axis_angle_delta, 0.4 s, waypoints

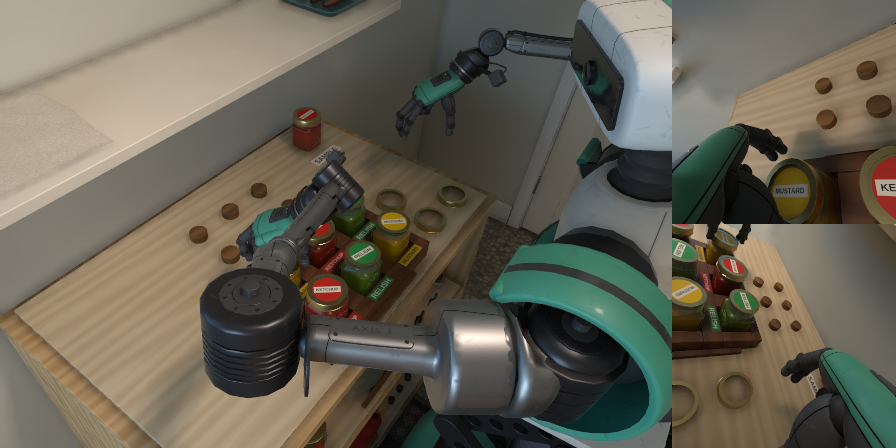R 463 -333 188, 0 1 -100, 71 71 1, 90, tips 14 -6 124, 24 99 125, 7 100 125, -10 40 66, -21 39 60. L 512 111 129, 0 -1 -100, -89 -45 0, 84, tips 15 3 124, 23 -96 126, 6 -96 125, -10 -40 66, -22 -40 59. Base. Camera 76 574 812, 41 -60 -69, -81 -59 4

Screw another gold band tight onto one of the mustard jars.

right position: 0.0 0.0 0.0; gripper: 9.1; thumb: 0.0 0.0 0.0; index: 0.1 0.1 0.0; middle: 0.0 0.0 0.0; ring: 0.0 0.0 -0.1; little: 0.0 0.0 0.0
left position: -0.1 -0.1 -0.1; rotation: 0.01 0.02 1.00 25.1; gripper: 8.5; thumb: 0.0 0.1 0.0; middle: 0.0 0.0 0.0; ring: 0.0 0.0 0.0; little: 0.1 0.1 0.0
base: 0.0 0.0 0.0
